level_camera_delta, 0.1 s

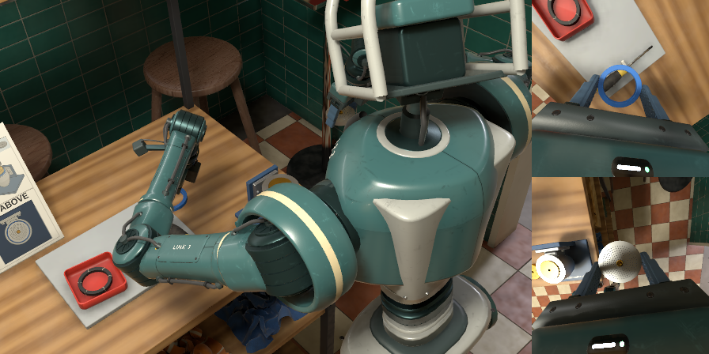R 130 982 1240, -20 96 20, 70 0 71, 68. L -260 1026 1032, -32 95 6, 18 0 98, 72. Base. Camera 1172, -3 69 72, 100 5 0

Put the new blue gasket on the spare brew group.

R500500500500500500491 L528500508500518499490 B500500500
